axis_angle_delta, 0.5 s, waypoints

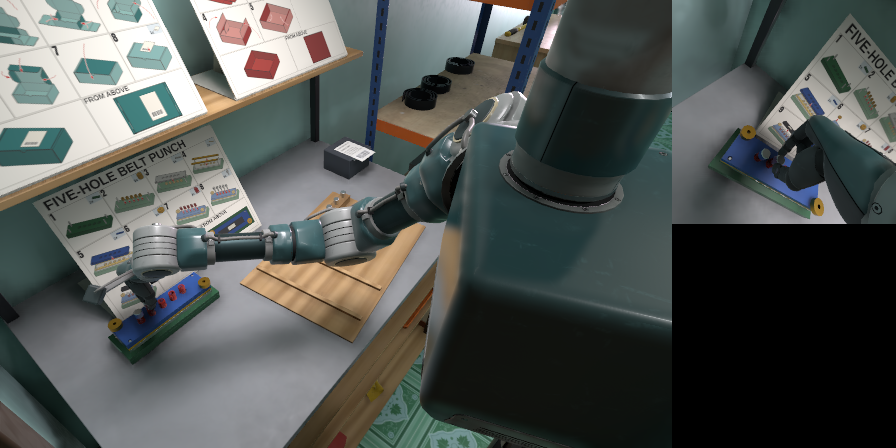R 633 -101 91, 0 0 -100, 93 -36 0, 4, tips 15 32 124, 16 58 125, 7 45 63, -10 43 56, -22 42 51. Base. Camera 141 264 736, 20 -73 -66, -96 -29 3

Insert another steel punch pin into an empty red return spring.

position: 0.0 0.0 -0.7; rotation: 0.62 -0.76 -0.20 0.1; gripper: 0.0; thumb: 0.1 1.1 -0.3; index: 0.2 -1.0 -0.3; middle: 0.0 0.0 0.0; ring: 0.0 0.0 0.0; little: 0.0 0.0 0.0
base: 0.0 0.0 0.0
